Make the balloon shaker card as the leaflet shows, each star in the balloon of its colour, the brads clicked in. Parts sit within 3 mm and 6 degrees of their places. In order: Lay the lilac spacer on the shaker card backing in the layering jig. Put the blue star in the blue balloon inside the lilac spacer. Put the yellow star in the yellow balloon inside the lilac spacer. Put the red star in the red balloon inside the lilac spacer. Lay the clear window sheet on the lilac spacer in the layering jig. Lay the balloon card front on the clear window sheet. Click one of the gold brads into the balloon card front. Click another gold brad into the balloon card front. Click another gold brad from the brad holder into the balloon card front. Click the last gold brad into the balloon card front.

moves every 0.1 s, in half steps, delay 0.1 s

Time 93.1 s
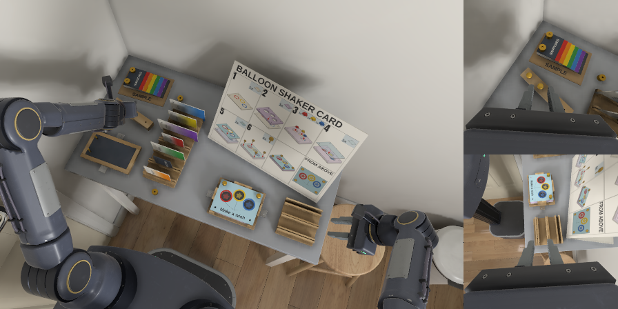C569 R570731288453587517535501594027e557643223 L417762392496584554600500507027e399648321

L498526511
L499516506
hold
hold
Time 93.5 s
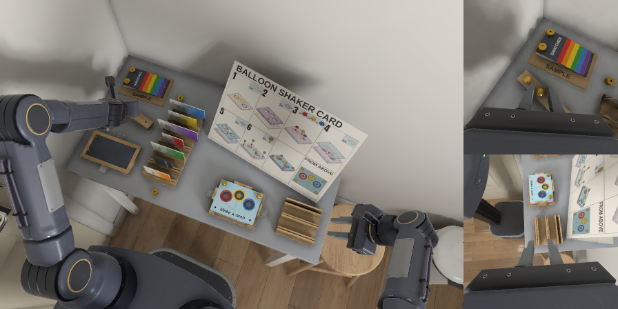C569 R570731288453587517535501594027e557643223 L417767395496584554600500507027e399652325

hold
L499500498499500498472
hold
hold
hold
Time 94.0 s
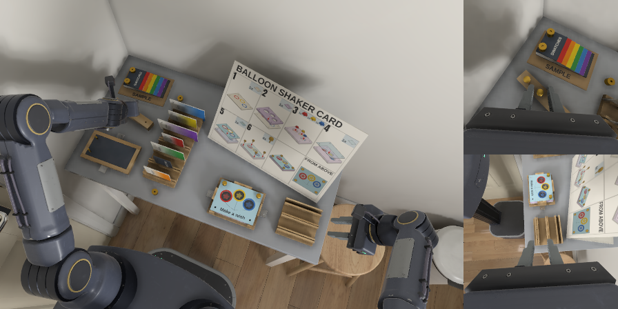C569 R570731288453587517535501594027e557643223 L417768395497584554600499507027e399653325

hold
hold
hold
hold
L499478496
